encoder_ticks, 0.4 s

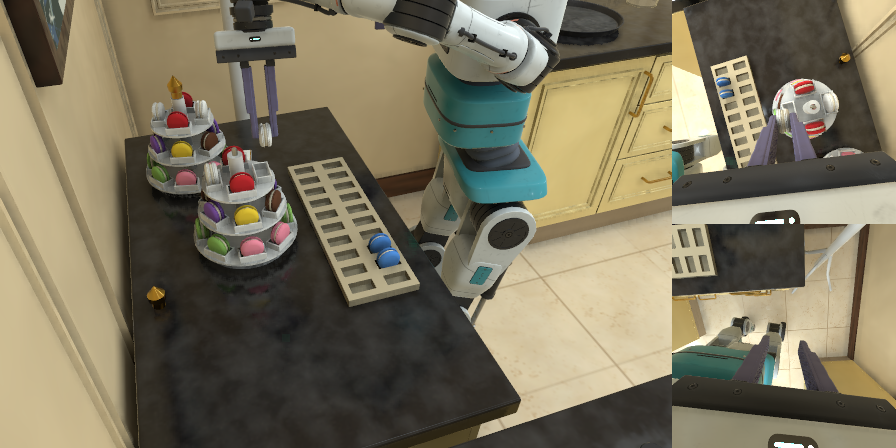R joints 134 52 -88 134 -45 97 -95, 240 -180 249, 0 0 -100, 0 -100 0, 50. L joints 123 31 -114 79 -74 103 134, 514 279 228, -2 31 -95, 100 7 0, 21. Torso joints 391. Base. Camera 472 1120 707, -7 -76 -64, -99 10 -1
3569,2642,1044,3569,1532,3147,964,50,3453,2401,748,2942,1203,3225,3575,21,391,0,0,2048

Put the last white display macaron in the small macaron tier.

3569,2642,1044,3570,1532,3147,964,50,3411,2399,729,2913,1188,3199,3622,15,391,0,0,2048
